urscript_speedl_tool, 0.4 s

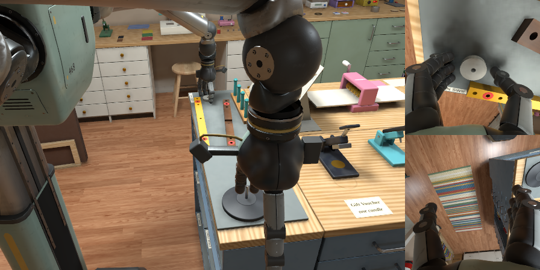R 77 339 308, 0 100 -1, -2 1 100, 126, tips 0 -75 145, 23 74 147, 0 74 147, -23 74 147. L 12 657 1358, 0 100 0, 30 0 -95, 63, tips 0 41 145, 23 -39 147, 0 -39 147, -23 -39 147. Base. Camera 1544, -1 54 84, 100 2 0

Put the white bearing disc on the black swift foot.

speedl(in_tool([0.000, 0.000, 0.000, 0.00, 0.00, 0.00]), a=5) # right
rq_move(0) # right
set_thumb([0.000, 0.000, 0.000]) # right
set_index([0.000, 0.000, 0.000]) # right
set_middle([0.000, 0.000, 0.000]) # right
set_ring([0.000, 0.000, 0.000]) # right
speedl(in_tool([0.000, 0.000, 0.000, 0.00, 0.00, 0.00]), a=5) # left
rq_move(178) # left
set_thumb([0.000, -0.032, 0.000]) # left
set_index([0.000, 0.035, -0.001]) # left
set_middle([0.000, 0.035, 0.000]) # left
set_ring([0.000, 0.035, 0.000]) # left
set_base([0.000, 0.000, 0.000])
